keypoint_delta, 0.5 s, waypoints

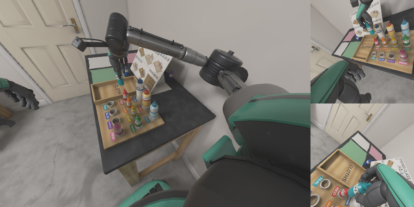R -153 258 434, 2 100 8, -43 -7 90, 24, tips 15 27 124, 21 67 126, 4 67 125, -13 62 122, -28 63 109. L -348 241 177, 0 100 1, -18 0 -98, 42, tips 15 -18 125, 22 -75 126, 4 -75 125, -12 -75 122, -28 -78 109. Base. Head -35 40. Camera 487, 5 71 70, 100 -7 0

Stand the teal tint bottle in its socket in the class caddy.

R422541491495498514507500486t501510498i500494498m500497499r500500500l500501500 L500500500500500500500500500t500500500i500500500m500500500r500500500l500500500 B500500500
